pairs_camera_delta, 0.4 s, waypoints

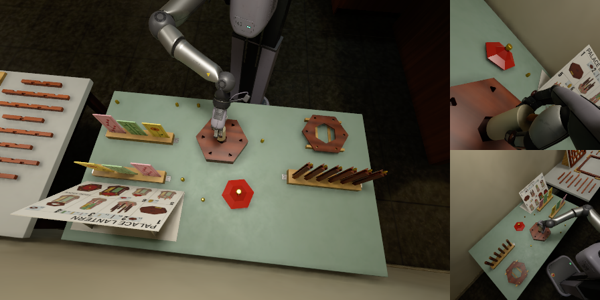R -17 -80 827, -1 35 94, -29 90 -34, 33, tips 13 16 104, 20 61 105, 5 62 105, -9 36 47. Base. Camera 865, 1 -36 -93

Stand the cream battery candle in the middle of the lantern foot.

position x=+4 y=+5 z=+8 rotation rx=-0.6 ry=-0.1 rz=-0.7 grip=-15 thumb thumb_x=+2 thumb_y=+19 thumb_z=-5 index index_x=-1 index_y=-10 index_z=-2 middle middle_x=+0 middle_y=-9 middle_z=-3 ring ring_x=+0 ring_y=+0 ring_z=+0 | base forward=+0 left=+0 turn_left=+0.0
